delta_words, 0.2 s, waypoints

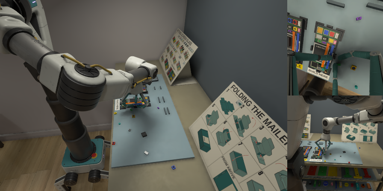R -71 622 691, -7 99 15, -11 14 -98, 20, tips 0 -16 167, 14 8 167, -14 8 167. Base. Camera 633, -2 61 79, 100 4 0

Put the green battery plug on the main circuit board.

R left 20 near 7 tipaway 5 ccw 23 tipright 3 open 1t500500500i500500500m500500500 B500500500
